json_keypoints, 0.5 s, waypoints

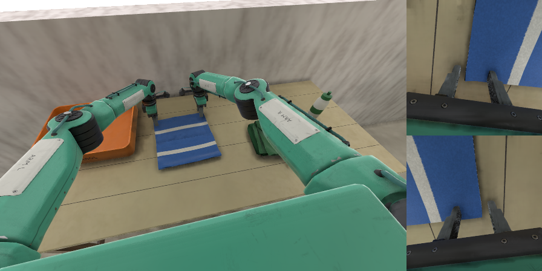R 789 -136 23, -6 0 -100, 100 6 -6, 46. L 774 119 19, -7 0 -100, -100 -6 7, 46. Base. Head -12 52. Camera 132 -16 658, 60 -13 -79, -21 -98 0
{"right": {"points": [796.3, -136.2, 142.4, 755.7, -138.6, 24.8, 821.4, -134.3, 20.5]}, "left": {"points": [782.7, 119.5, 139.1, 741.0, 117.1, 21.8, 806.7, 121.1, 17.0]}, "base": [0.0, 0.0, 0.000], "head": [-0.209, 0.906]}

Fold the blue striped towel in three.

{"right": {"points": [795.1, -136.5, 139.0, 754.5, -138.9, 21.3, 820.2, -134.6, 17.1]}, "left": {"points": [781.7, 119.4, 135.0, 740.3, 117.0, 17.6, 806.0, 121.1, 12.9]}, "base": [0.1, 0.2, 0.000]}
